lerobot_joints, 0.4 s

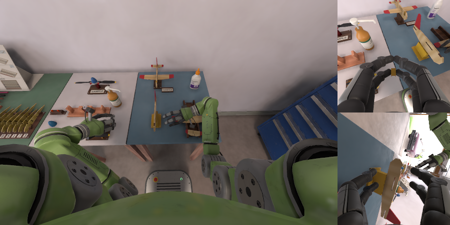R joints 5 6 6 96 133 -146 -33, 417 -4 109, -20 91 -36, -28 30 91, 74, tips 18 -45 147, 18 45 147, -18 45 147, -18 -45 147. L joints 49 -22 27 136 104 -143 106, 392 290 191, 69 -26 -67, -35 -94 0, 0, tips 18 6 146, 18 -7 146, -18 -12 147, -18 11 147. Torso joints 744. Base. Camera 101 -1 715, 53 -1 -85, -2 -100 0
{"right_j1.pos": 5.2, "right_j2.pos": 5.6, "right_j3.pos": 6.0, "right_j4.pos": 95.6, "right_j5.pos": 132.6, "right_j6.pos": -146.4, "right_j7.pos": -32.9, "right_grip.pos": 59, "right_thumb_x.pos": 18.4, "right_thumb_y.pos": -45.0, "right_thumb_z.pos": 146.7, "right_index_x.pos": 18.4, "right_index_y.pos": 45.4, "right_index_z.pos": 146.6, "right_middle_x.pos": -18.4, "right_middle_y.pos": 45.4, "right_middle_z.pos": 146.5, "right_ring_x.pos": -18.4, "right_ring_y.pos": -45.3, "right_ring_z.pos": 146.5, "left_j1.pos": 49.1, "left_j2.pos": -22.5, "left_j3.pos": 26.7, "left_j4.pos": 136.0, "left_j5.pos": 103.9, "left_j6.pos": -143.0, "left_j7.pos": 106.5, "left_grip.pos": 0, "left_thumb_x.pos": 18.4, "left_thumb_y.pos": 6.2, "left_thumb_z.pos": 145.5, "left_index_x.pos": 18.4, "left_index_y.pos": -7.0, "left_index_z.pos": 145.7, "left_middle_x.pos": -18.4, "left_middle_y.pos": -11.7, "left_middle_z.pos": 147.3, "left_ring_x.pos": -18.4, "left_ring_y.pos": 11.3, "left_ring_z.pos": 146.9, "t1.pos": 744.1, "forward.pos": 0.0, "left.pos": 0.0, "turn_left.pos": 0.0}

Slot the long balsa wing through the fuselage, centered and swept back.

{"right_j1.pos": 5.8, "right_j2.pos": -7.4, "right_j3.pos": 47.5, "right_j4.pos": 64.1, "right_j5.pos": 137.4, "right_j6.pos": -164.7, "right_j7.pos": -32.8, "right_grip.pos": 59, "right_thumb_x.pos": 18.4, "right_thumb_y.pos": -45.3, "right_thumb_z.pos": 146.7, "right_index_x.pos": 18.4, "right_index_y.pos": 45.1, "right_index_z.pos": 146.6, "right_middle_x.pos": -18.4, "right_middle_y.pos": 45.2, "right_middle_z.pos": 146.5, "right_ring_x.pos": -18.4, "right_ring_y.pos": -45.2, "right_ring_z.pos": 146.4, "left_j1.pos": 49.2, "left_j2.pos": -22.6, "left_j3.pos": 26.8, "left_j4.pos": 136.0, "left_j5.pos": 104.0, "left_j6.pos": -143.1, "left_j7.pos": 106.5, "left_grip.pos": 0, "left_thumb_x.pos": 18.4, "left_thumb_y.pos": 4.9, "left_thumb_z.pos": 145.0, "left_index_x.pos": 18.4, "left_index_y.pos": -4.0, "left_index_z.pos": 144.1, "left_middle_x.pos": -18.4, "left_middle_y.pos": -4.0, "left_middle_z.pos": 144.2, "left_ring_x.pos": -18.4, "left_ring_y.pos": 3.7, "left_ring_z.pos": 143.9, "t1.pos": 744.1, "forward.pos": 0.0, "left.pos": 0.0, "turn_left.pos": 0.0}
